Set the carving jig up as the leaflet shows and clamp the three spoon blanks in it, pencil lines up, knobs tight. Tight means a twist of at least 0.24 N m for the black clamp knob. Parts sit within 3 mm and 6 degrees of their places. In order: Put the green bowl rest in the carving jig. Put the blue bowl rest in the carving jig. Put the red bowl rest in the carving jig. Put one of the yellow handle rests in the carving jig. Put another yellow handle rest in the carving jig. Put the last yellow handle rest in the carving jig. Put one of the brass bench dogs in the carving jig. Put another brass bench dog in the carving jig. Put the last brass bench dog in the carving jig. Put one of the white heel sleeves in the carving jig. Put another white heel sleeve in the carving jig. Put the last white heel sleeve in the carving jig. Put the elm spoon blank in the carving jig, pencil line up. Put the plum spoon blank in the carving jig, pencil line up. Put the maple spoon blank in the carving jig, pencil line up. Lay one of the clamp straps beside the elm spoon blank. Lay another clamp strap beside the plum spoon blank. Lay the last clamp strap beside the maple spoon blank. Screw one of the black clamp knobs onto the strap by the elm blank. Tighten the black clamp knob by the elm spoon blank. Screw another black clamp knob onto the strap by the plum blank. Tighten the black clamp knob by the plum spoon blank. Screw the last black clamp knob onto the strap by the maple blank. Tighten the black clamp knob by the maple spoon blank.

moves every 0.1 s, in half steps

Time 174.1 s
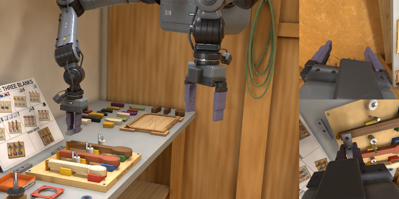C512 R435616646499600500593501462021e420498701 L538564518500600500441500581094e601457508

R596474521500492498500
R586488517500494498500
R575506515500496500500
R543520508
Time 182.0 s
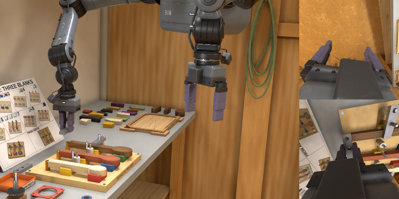C512 R426617649499600499596501472021e422498706 L538564518500600500441500581094e601457508

R567468428502504498500
R568476426500504500500e490506427
R567486428500504500500
R559502436
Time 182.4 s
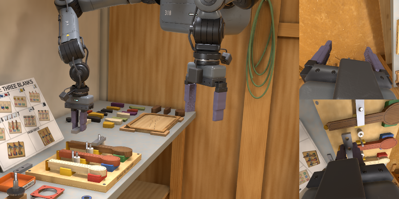C512 R441612633499600500595501469021e420500690 L538564518500600500441500581094e601457508

R549516448500502498500
R526526470
R508526489498502500500
R500516500
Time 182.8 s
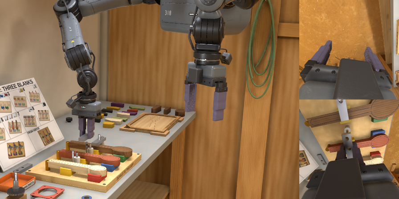C512 R448616626500600500595500468021e421506681 L538564518500600500441500581094e601457508

R500506502
hold
hold
R500504500
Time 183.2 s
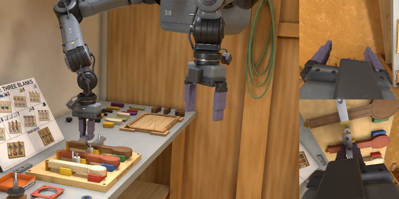C512 R448617626500600499595500468021e421506682 L538564518500600500441500581094e601457508

R500508500
R500510500
R500512500
R500512500
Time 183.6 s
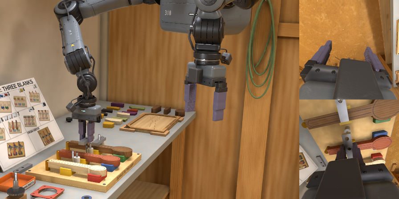C512 R448620626500600500595500468021e422507681 L538564518500600500441500581094e601457508

R500514500
R500518500
R500522500
R500526500
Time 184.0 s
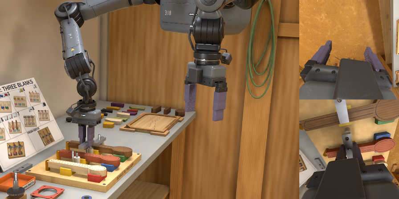C512 R448624626500600500595500468021e422509681 L538564518500600500441500581094e601457508

R500526498
R500520500
R500512500
R500506500
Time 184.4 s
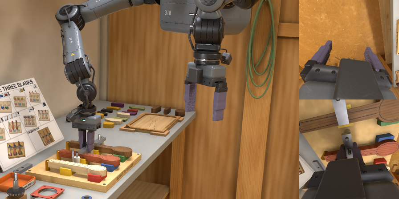C512 R448628626500600500595500468021e423512680 L538564518500600500441500581094e601457508

hold
hold
R500502500500500500515
R500502500500500500507
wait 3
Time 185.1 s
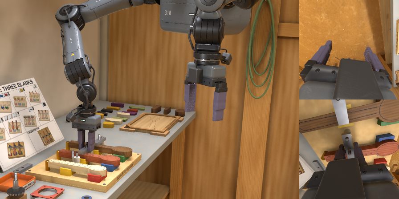C512 R448628626500600500595500468028e424512679 L538564518500600500441500581094e601457508

hold
R500488500
R500468500
R494446497500500502500
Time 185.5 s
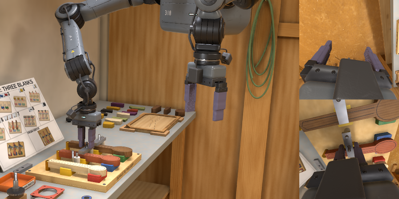C512 R448624626500600500595500468028e423511680 L538564518500600500441500581094e601457508

R487428495498500502500
R462438488491500502510
R425468479485500505500e489466537
R402496471480502506500e495480538
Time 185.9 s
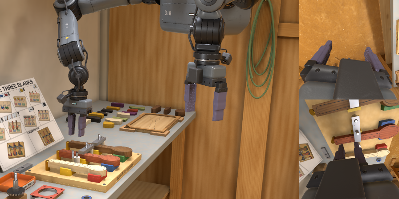C512 R436613622497600491595500467036e420503686 L538564518500600500441500581094e601457508

R394510467478502508500e500494533
R396518469478502508500e502502523
R396524471478502508500e503508515
R396530469478502508500
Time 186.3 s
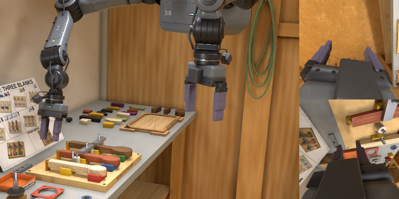C512 R413618616491596475594500466038e420503691 L538564518500600500441500581094e601457508

R398536470478500508500
R410542472478500508500
R425546477480502508500
R448546484484502507500
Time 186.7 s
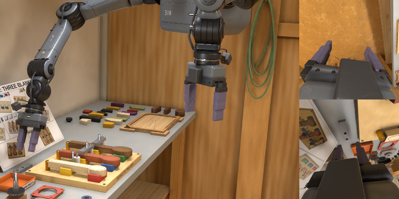C512 R394627610485591462594500465038e422509688 L538564518500600500441500581094e601457508

R475540491
R494528497496500501500
R500514500
hold
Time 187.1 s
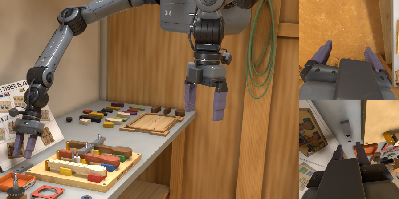C512 R392631609485590459594500465038e424514686 L538564518500600500441500581094e601457508

R500500500
hold
hold
R500514500
R498528500
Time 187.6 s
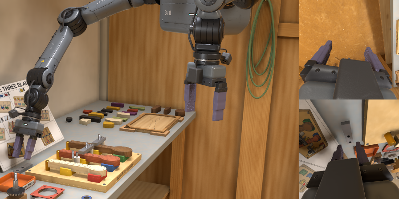C512 R392633609485590459594500465038e425515685 L538564518500600500441500581094e601457508

R502538498
R500540500
R500534500
R500522500
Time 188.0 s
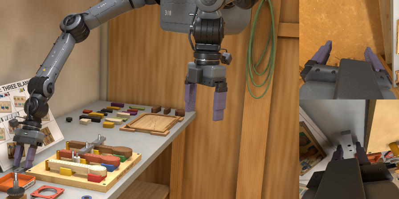C512 R393641609485590459594500465038e428521681 L538564518500600500441500581094e601457508

R498510500
hold
R500500500
R500500500500500500462
R500500500
hold
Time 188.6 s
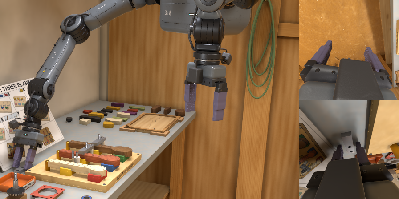C512 R392642609485590459594500465038e428522680 L538564518500600500441500581094e601457508

hold
hold
hold
hold
hold
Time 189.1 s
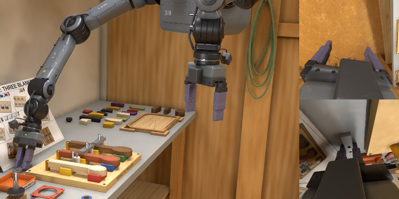C512 R392642609485590459594500465021e428522680 L538564518500600500441500581094e601457508

R500480500
R500460500500502500500
R498456500500514500500
R502468500500524500500
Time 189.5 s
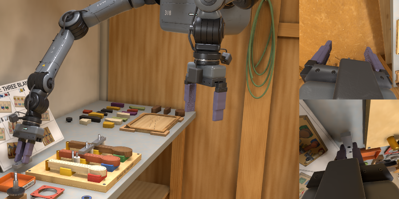C512 R392636609484590459593500463021e426518684 L538564518500600500441500581094e601457508

R507476497500532500500
R506478499500536500500
R511480498500538500500
R513484498500538500500e500498502
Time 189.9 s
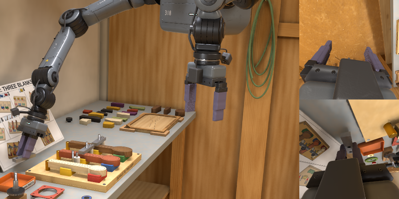C512 R394630609473590466579500438021e425516688 L538564518500600500441500581094e601457508

R513484498500536500500
R513484496500536500500
R515486499500538500500
R516486499500538500500
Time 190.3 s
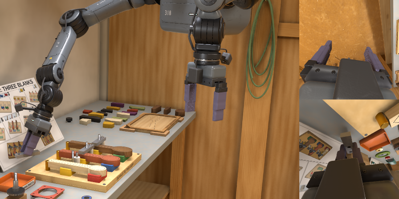C512 R397627609464590474558500419021e426517687 L538564518500600500441500581094e601457508

R516486499500538500500
R517486497500538500500
R519486498500536500500
R518488500502536500500
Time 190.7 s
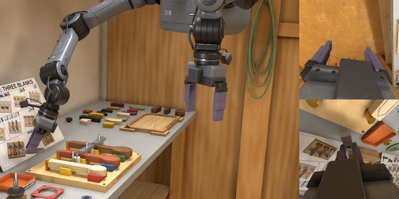C512 R401624608458590485533499405021e427520685 L538564518500600500441500581094e601457508

R516488499502538500500
R519488498500538500500
R519488498500538500500
R518488500500538500500
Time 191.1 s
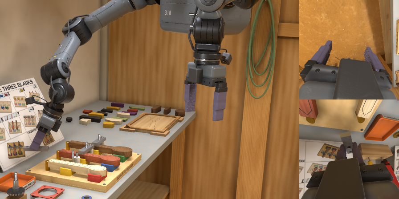C512 R405621608456590498504500400021e430525680 L538564518500600500441500581094e601457508

R521488498500538500500
R521490498502536498500e518518459
R521490498502536498500
R521488498500538500500
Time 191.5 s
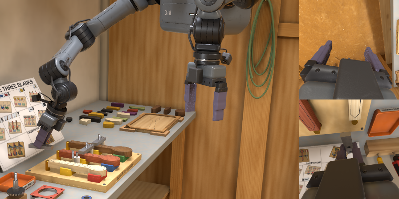C512 R409619608458590510476500403021e435530672 L538564518500600500441500581094e601457508

R523490498500538500500
R523490496500536500500e507490444
R521492496500532500500e485450432
R515490499502530500500e479432431
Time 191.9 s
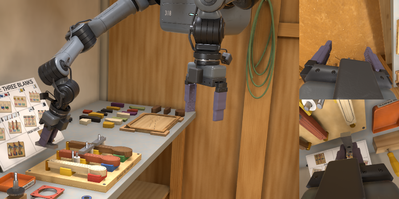C512 R415617607462590520452499413021e436527661 L538564518500600500441500581094e601457508

R514490501502532500500e488438437
R518490500500534498500e495446440
R521490498500536498500e501450443
R523488498500538500500e508464449
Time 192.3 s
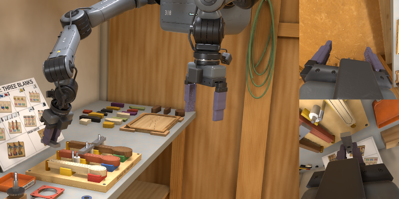C512 R418615607468590530431499428021e434515648 L538564518500600500441500581094e601457508

R525490497500538500500e511470455
R525490497500538500500e512474460
R523490496500538500500e513480466
R525492497500538498500e514484470
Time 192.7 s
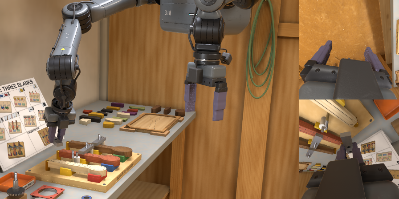C512 R424613606478590537413499451021e437509639 L538564518500600500441500581094e601457508

R525494497500536498500e513488474
R525494495500536500500e511486476
R527494495500538500500e510486478
R526492493500538500500e510486482
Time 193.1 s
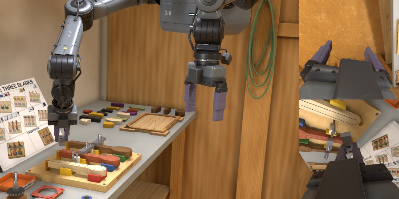C512 R430611605490590542403499477021e439506634 L538564518500600500441500581094e601457508

R526494493500538500500e509486483
R527498495500536500500e507486485
R525500495500536500500e504488489
R526502493500536498500e506490491
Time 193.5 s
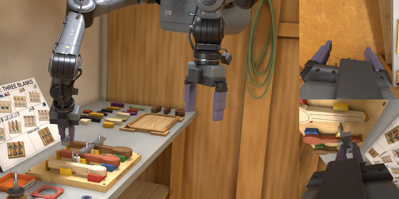C512 R435611604502590543400499506021e441503631 L538564518500600500441500581094e601457508

R524504494500536498500e503494494
R518510493498534500500e500506502
R513516496500526500500
R506520499500514500500
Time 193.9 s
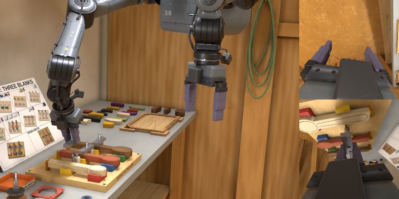C512 R439613603513590542405500530021e442505630 L538564518500600500441500581094e601457508

R502520498500506500500
hold
hold
hold
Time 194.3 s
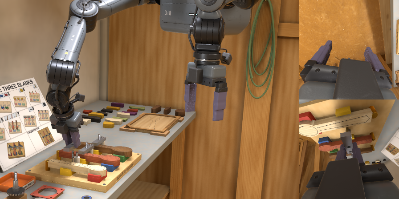C512 R440615603514590541405500533021e443507630 L538564518500600500441500581094e601457508

hold
R500506500
R500510500500498500500
R502512500
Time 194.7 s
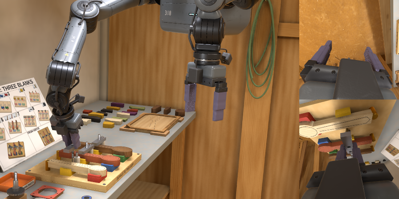C512 R440617603514590541405500532021e444508629 L538564518500600500441500581094e601457508

R500512500
R500512500
R500514500
R500520500
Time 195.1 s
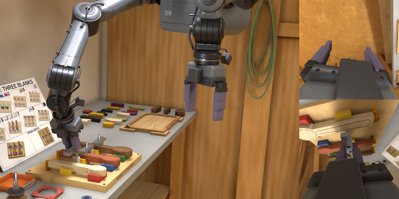C512 R440620603514590541405500532021e446510628 L538564518500600500441500581094e601457508

R500524500
R500526500
R500526500
R500520500
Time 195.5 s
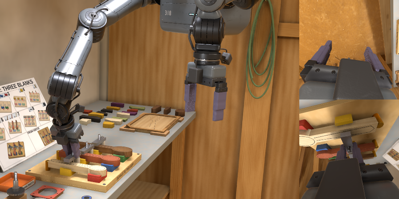C512 R440626603514590541405500532021e451515627 L538564518500600500441500581094e601457508

R498512500
R498506500
hold
hold
R500502500500500502515
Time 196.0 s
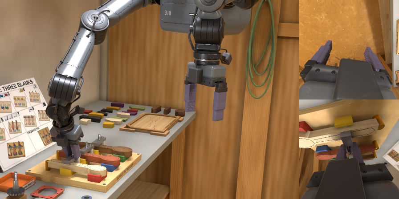C512 R440626603514590542405500532021e453516626 L538564518500600500441500581094e601457508

R500502500500500502507
hold
hold
hold
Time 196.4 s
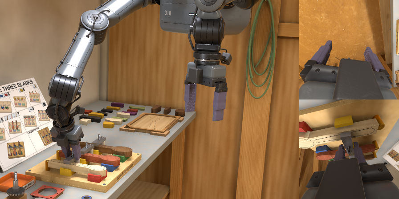C512 R440627603513590542405499532028e453516626 L538564518500600500441500581094e601457508

hold
R498490500
R500470500
R497452507500496500500
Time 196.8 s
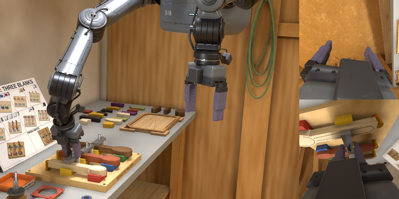C512 R440624603513590541405499532028e449514627 L538564518500600500441500581094e601457508

R494442521498488500500
R488450540496478499500e429440549
R484470562496470499500
R483488574496466501519
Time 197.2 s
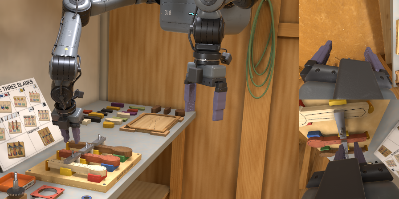C512 R437614611506591541401500517028e435502638 L538564518500600500441500581094e601457508

R482494580496464501500
R481496578494462499500
R481498578494462499500
R481500578494464499500
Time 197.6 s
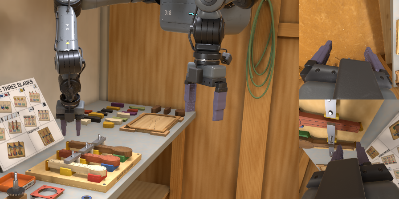C512 R433613629495593537401499488046e425496653 L538564518500600500441500581094e601457508

R483502578494464497500e470492580
R483502578496462497500e474504593
R483502578496462499500e479504596
R481502576494464499500e486504603
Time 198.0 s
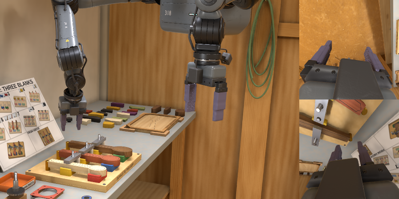C512 R429613646487594530408500461047e419495672 L538564518500600500441500581094e601457508

R483502576494464497500e494510613
R485504577496462497500e501510618
R483504576496462497500e512510625
R483504576494464497500e522502629
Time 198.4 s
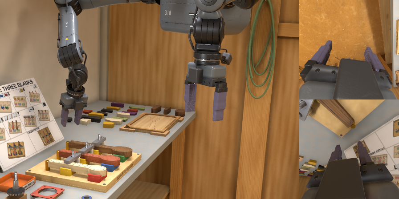C512 R426614662481596522423500436047e420497698 L538564518500600500441500581094e601457508

R483504576495464495500e529492622
R483504576497462495500e538490617
R483506576497462495500e544484610
R485506577497462495500e549480603
